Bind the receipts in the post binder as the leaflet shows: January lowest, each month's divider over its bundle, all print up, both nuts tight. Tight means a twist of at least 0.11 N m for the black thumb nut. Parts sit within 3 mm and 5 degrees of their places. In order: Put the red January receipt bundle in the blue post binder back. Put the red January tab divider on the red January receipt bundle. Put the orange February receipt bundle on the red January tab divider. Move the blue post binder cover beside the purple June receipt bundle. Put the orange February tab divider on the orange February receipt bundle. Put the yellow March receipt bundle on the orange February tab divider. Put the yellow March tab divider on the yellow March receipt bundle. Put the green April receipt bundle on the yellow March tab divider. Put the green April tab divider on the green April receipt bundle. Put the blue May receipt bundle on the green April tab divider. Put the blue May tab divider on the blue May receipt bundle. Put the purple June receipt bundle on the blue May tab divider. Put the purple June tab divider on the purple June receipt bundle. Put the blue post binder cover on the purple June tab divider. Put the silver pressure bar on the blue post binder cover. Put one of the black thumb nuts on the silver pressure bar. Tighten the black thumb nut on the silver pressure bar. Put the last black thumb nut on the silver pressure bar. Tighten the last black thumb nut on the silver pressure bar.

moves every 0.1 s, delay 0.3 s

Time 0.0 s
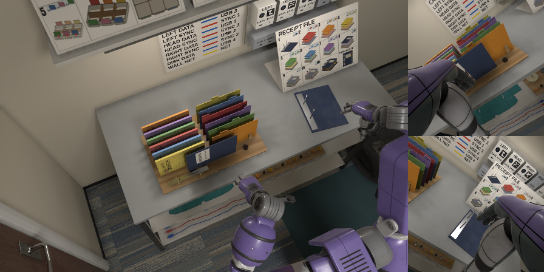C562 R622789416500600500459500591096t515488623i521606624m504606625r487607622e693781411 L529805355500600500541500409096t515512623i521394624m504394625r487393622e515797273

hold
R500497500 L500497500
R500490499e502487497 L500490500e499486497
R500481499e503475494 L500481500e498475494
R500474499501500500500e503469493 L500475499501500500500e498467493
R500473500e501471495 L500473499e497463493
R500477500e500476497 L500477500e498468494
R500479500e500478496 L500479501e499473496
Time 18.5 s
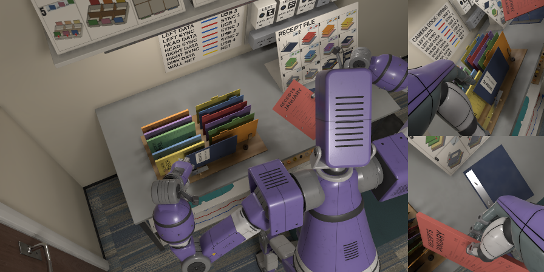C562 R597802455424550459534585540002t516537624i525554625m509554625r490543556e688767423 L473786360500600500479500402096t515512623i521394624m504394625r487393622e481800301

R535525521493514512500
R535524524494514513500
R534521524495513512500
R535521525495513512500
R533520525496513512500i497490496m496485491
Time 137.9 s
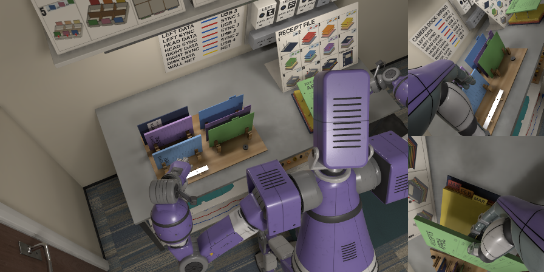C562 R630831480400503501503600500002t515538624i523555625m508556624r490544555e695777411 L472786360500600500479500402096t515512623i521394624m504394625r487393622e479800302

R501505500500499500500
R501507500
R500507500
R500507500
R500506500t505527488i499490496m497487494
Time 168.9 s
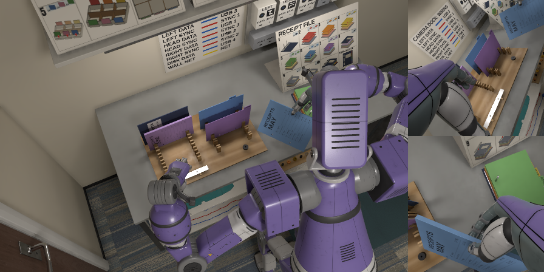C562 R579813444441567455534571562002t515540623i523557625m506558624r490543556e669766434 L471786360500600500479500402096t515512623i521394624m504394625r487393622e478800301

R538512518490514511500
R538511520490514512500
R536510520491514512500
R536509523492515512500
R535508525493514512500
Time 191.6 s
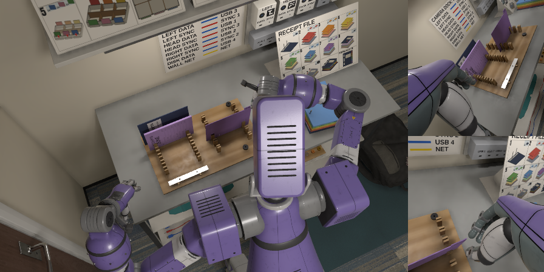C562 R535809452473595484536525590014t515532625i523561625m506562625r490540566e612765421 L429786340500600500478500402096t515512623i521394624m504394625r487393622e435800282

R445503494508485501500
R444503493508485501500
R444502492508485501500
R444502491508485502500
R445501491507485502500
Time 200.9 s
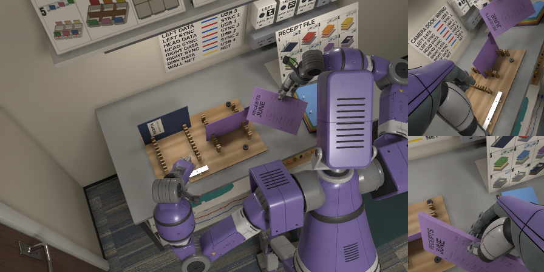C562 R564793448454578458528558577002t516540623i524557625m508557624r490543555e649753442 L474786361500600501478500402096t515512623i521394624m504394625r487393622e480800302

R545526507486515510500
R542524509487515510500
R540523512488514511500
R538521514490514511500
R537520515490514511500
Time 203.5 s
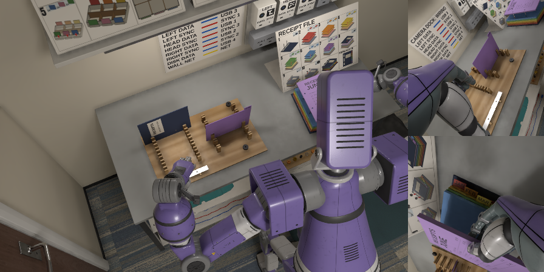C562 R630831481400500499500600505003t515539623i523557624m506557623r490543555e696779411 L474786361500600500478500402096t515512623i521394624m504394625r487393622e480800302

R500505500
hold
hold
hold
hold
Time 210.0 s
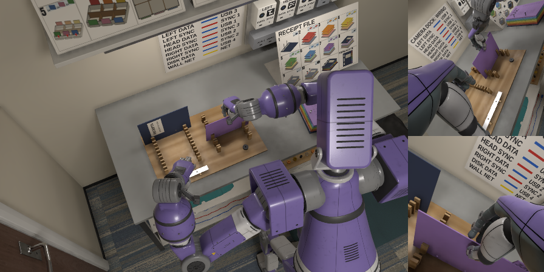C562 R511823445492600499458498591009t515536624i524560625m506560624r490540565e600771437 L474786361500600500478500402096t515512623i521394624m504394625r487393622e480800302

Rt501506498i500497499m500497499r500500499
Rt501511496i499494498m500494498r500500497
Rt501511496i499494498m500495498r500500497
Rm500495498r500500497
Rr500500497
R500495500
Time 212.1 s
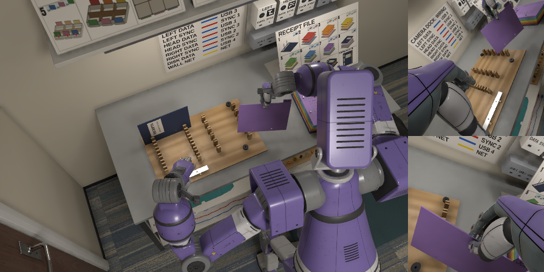C562 R547806448493596473490526596000t516542622i523555624m506555624r490543556e631764444 L474786361500600500478500402096t515512623i521394624m504394625r487393622e480800302

R547512501485516502500
R543515501485516504500
R541517502486516505500
R539517503486516505500
R537516504487516506500t500508497m500495498
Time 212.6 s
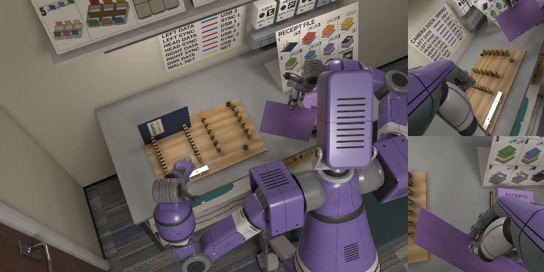C562 R577811448478584450519554582000t516542622i523555624m506555624r490543556e656770441 L474786361500600500478500402096t515512623i521394624m504394625r487393622e480800302

R534515506487516507500
R531513507488515507500
R529511508489515507500
R528511510490515508500
R528510513491515509500
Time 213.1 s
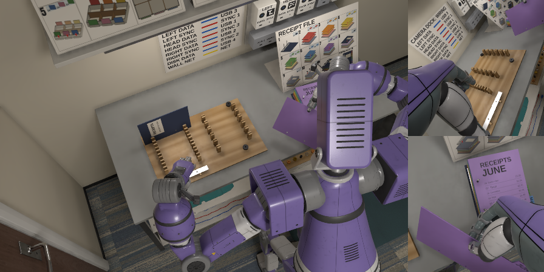C562 R596819451454566441533575558000t516542622i523555624m506555624r490543556e677776430 L474786361500600500478500402096t515512623i521394624m504394625r487393622e480800302

R527509515491515510500
R525508516492515510500
R525507518492515510500
R525506520493515510500
R524505522494514511500
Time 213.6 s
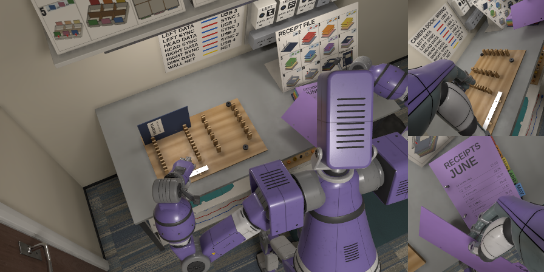C562 R609823457429546446533589532000t515542622i523555624m506555624r490543556e688778420 L474786361500600500478500402096t515512623i521394624m504394625r487393622e480800302

R524505523495514511500
R524504525495514511500
R523503526495514510500
R521505524496512509500
R516511517498509507500
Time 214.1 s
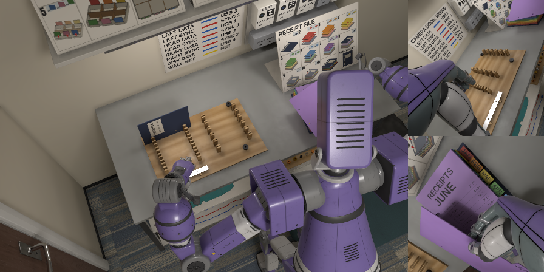C562 R621826469410524463521597513000t515542622i523555624m506555624r490543556e692780416 L474786361500600500478500402096t515512623i521394624m504394625r487393622e480800302

R510513511499506505500
R503507505499503502500
hold
R500500500
hold
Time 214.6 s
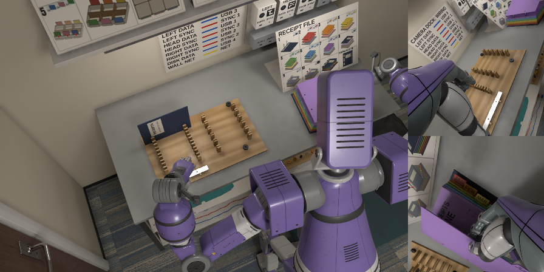C562 R630829481403509479508600504000t515542622i523555624m506555624r490543556e690784417 L474786361500600500478500402096t515512623i521394624m504394625r487393622e480800302

R500501500500500501500
R500502500501499503500e499500501
R501504500501498505500e496503505
R501504501501497506500t501510496i499496499m500495497
R500504501501497505500
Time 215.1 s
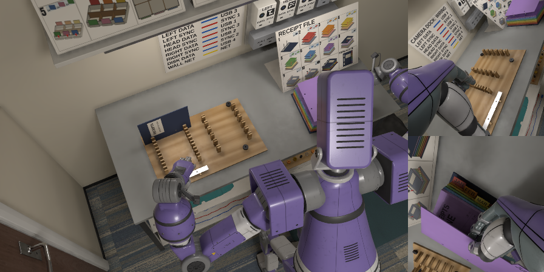C562 R630830481402508480507600503000t515542622i523555624m506555624r490543556e690784417 L474786361500600500478500402096t515512623i521394624m504394625r487393622e480800302

hold
hold
R500500499501503500500
R500500499502506500500
hold
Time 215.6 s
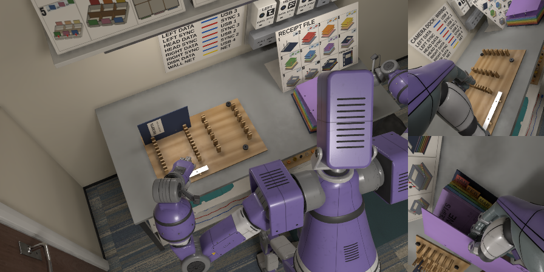C562 R631831481403500476499600505000t516542622i523555624m507554623r490543556e688786419 L474786361500600500478500402096t515512623i521394624m504394625r487393622e480800302

R500500499
hold
hold
R500502500
R500505500
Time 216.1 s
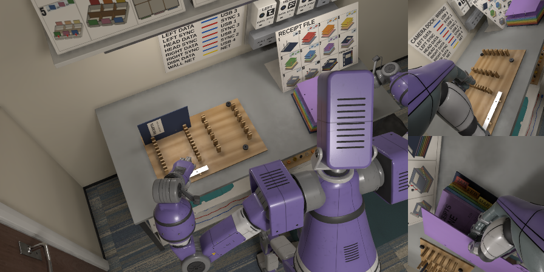C562 R631831481402501482500600507000t516542622i523555624m507554623r490543556e690785416 L474786361500600500478500402096t515512623i521394624m504394625r487393622e480800302

R500507500
R500507500
R500507500
R500506500
R500504500
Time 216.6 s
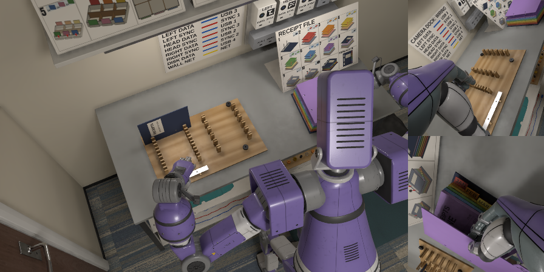C562 R631833481402501482500600507000t516542622i523555624m507554623r490543556e690786416 L474786361500600500478500402096t515512623i521394624m504394625r487393622e480800302

hold
hold
hold
R500500500501500496500t500505498i500498499m499498499
R499500500502500492500t500499500i500499500m500499500
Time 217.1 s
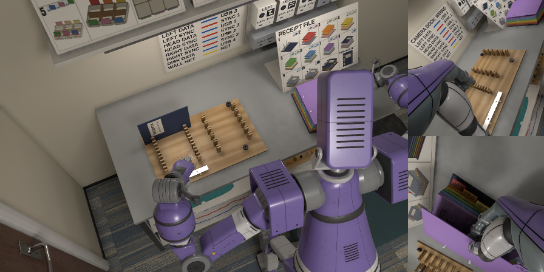C562 R631836481402501482500600507000t516542622i523555624m507554623r490543556e689787417 L474786361500600500478500402096t515512623i521394624m504394625r487393622e480800302

R498499500503500488500i500501500m500501500
R498500499504500485500t500499500i500502500m501502500
R499500499504500484500t500498500i500503500m500503500
R498501499504500484500
R498500500504500485500t500499500
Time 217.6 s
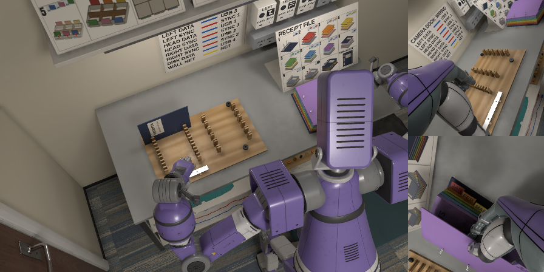C562 R630836481403514482513599510001t516540623i523556625m507555624r490543556e691785416 L474786361500600500478500402096t515512623i521394624m504394625r487393622e480800302

R497500499504500484500
R497500499504500484500
R498501500504500485500
R498501500504500485500
R497500499504500484500
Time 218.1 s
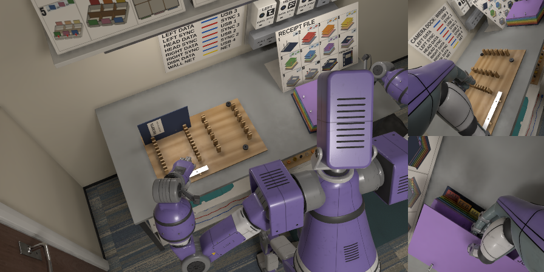C562 R629838481411543484541590519005t516538623i523559625m507558624r490543556e693780415 L474786361500600500478500402096t515512623i521394624m504394625r487393622e480800302

R497501499503500485500
R499501500503500487500
R506500502502500491500
R512497503502500494500
R512489503502500493500
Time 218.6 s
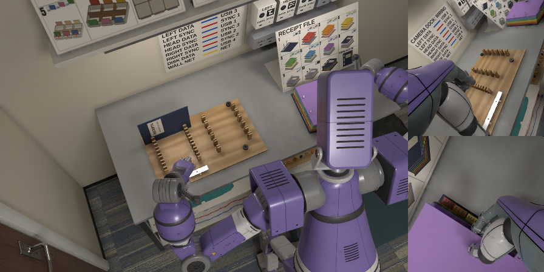C562 R629839481426567489563574525005t516539623i523559625m507558624r490543556e691778417 L474786361500600500478500402096t515512623i521394624m504394625r487393622e480800302

R505481501503499491500e500490502
R486479496504492490500t500499500r500499501
R467483490504485490500t500497501i500501500m500502501r500498505
R454488486505480491500t500495501r500497506
R448490486505478493500i500502500m500503501r500498507
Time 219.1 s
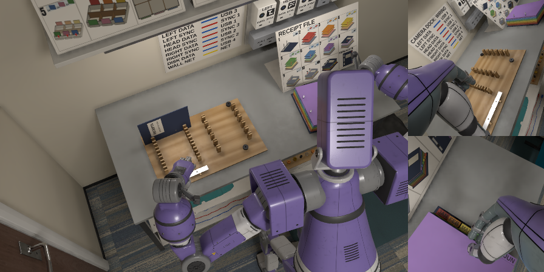C562 R633834482437578492573562530005t516539623i523559625m507558624r490543556e691776418 L474786361500600500478500402096t515512623i521394624m504394625r487393622e480800302

R445492486505477495500t499497501i501502501r500499505
R444492488506477495500r500500504e471500524
R445491489506478496500t500499501e468498524
R446491489506479497500
R456493492505483498500
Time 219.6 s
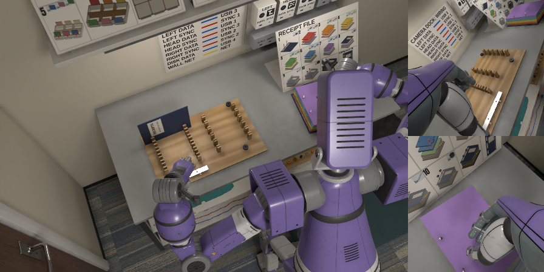C562 R608828473454586480563548562013t515533624i524561625m507561625r490540564e681776427 L474786361500600500478500402096t515512623i521394624m504394625r487393622e480800302

R467495494504488498500
R482497497502494499500
R494499499501498500500
hold
hold
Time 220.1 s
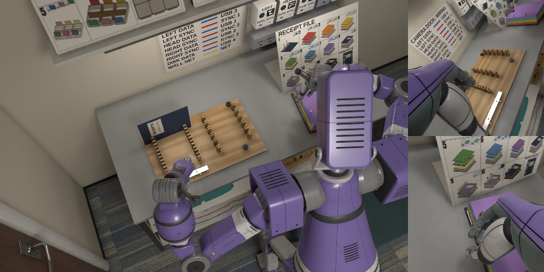C562 R586825468466591476542538582014t515533625i524562626m507561625r490540566e665776437 L474786361500600500478500402096t515512623i521394624m504394625r487393622e480800302

hold
hold
B500503500
B499507500
B499512500
B499516500
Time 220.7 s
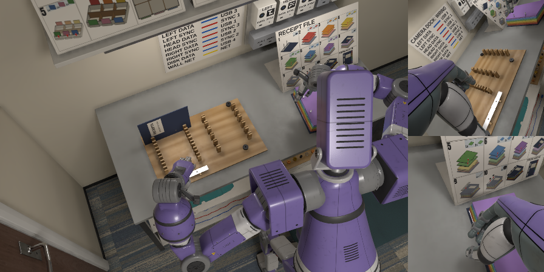C562 R585825468466591476542538583014t515533625i524562626m507561625r490540566e664776438 L474786361500600500478500402096t515512623i521394624m504394625r487393622e480800302

B498521500
B497525500
B497528500
B497531500
R500500500 B497534500
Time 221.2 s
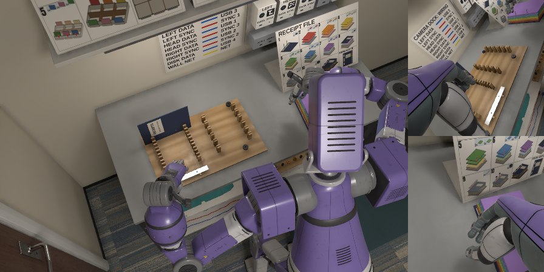C562 R578825465466591476542538583013t515533625i524562626m507561625r490540566e657776435 L467786358500600500478500402096t515512623i521394624m504394625r487393622e474800299

B497537501
B497538501
B497538500
B497537500
B497538500
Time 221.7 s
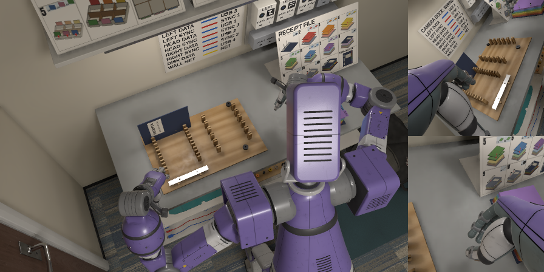C562 R561825458466591476542538583013t515533625i524562626m507561625r490540566e642776428 L450786350500600500478500402096t515512623i521394624m504394625r487393622e458800293

B497536500
B497534500
B497532500
B497529500
B497525500
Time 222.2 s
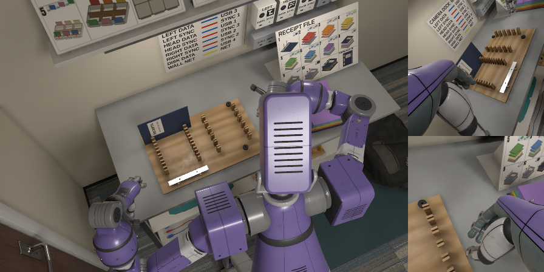C562 R542825450466591476542537583013t515533625i524562626m507561625r490540566e623776421 L432786343500600500478500402096t515512623i521394624m504394625r487393622e440800285

B498521501
B499517501
B499513500
B499508500
hold
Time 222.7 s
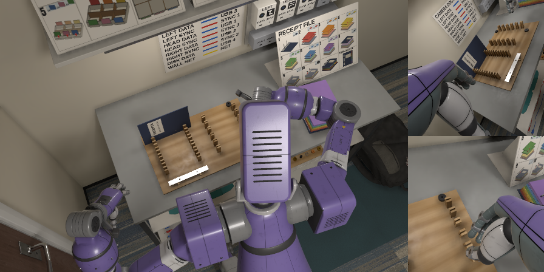C562 R529824445466591476542537583013t515533625i524562626m507561625r490540566e609776415 L419786337500600500478500402096t515512623i521394624m504394625r487393622e426800279

hold
hold
hold
hold
R488498498502496500500
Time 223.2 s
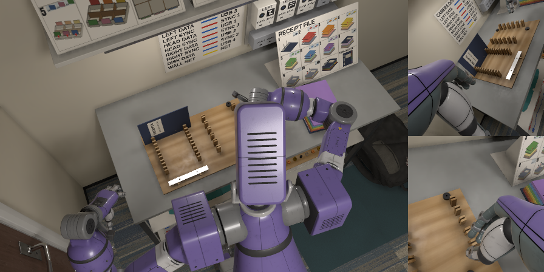C562 R527825444466591476542538583013t515533625i524562626m507561625r490540566e606776414 L417786336500600500478500402096t515512623i521394624m504394625r487393622e423800277

R475495496503491499500
R461492494504486499500
R453491493506483499500
R449490493507482499500
R449490495506483500500
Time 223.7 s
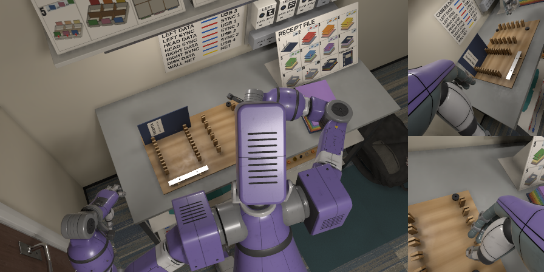C562 R520823442469592476534535587013t515533625i524562626m507561625r490540566e602775415 L417786336500600500478500402096t515512623i521394624m504394625r487393622e423800278

R448490497506484501500
R449490499506484501500
R448490499506484501500
R449491501505485502500
R449491504505486502500
